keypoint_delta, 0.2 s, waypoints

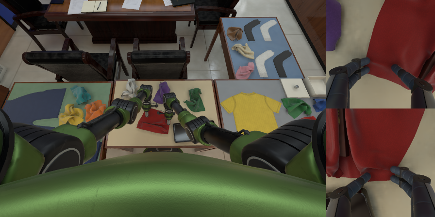R 41 1011 308, 0 100 0, 0 0 100, 43, tips 0 -31 146, 12 30 146, -12 29 146. L -121 1012 371, 0 100 0, -9 0 -100, 47, tips 0 33 146, 12 -32 146, -12 -32 146. Base. Head 0 69. Camera 1809, 0 93 36, 100 0 0

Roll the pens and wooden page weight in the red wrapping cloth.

R500503500500500510500500488t500509498i500494499m500495500 L500503499500500511498500488t500491498i500506500m500506499
